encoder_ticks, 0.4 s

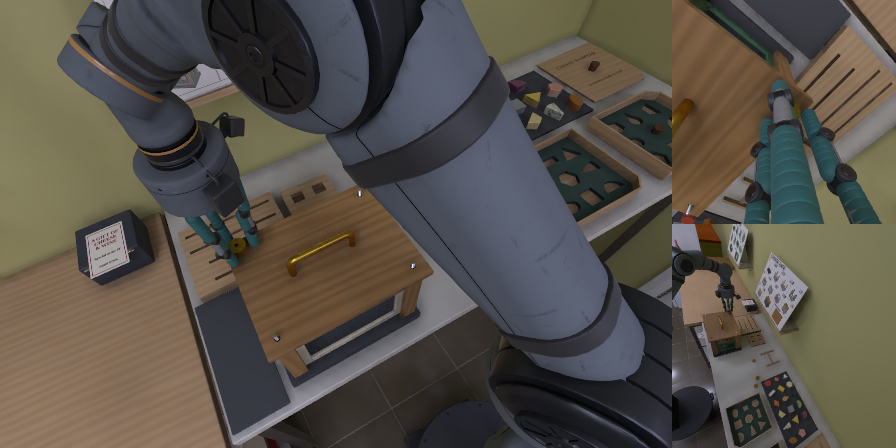R joints -44 14 36 85 -19 70 -162, 530 314 213, -1 0 -100, 13 99 -1, 35. Torso joints 857. Base. Camera 191 273 670, 53 -19 -82, -46 -89 -9
1551,2204,2454,3014,1827,2850,202,35,857,0,0,2048

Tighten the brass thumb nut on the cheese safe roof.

1539,2220,2456,3012,1828,2851,305,0,857,0,0,2048
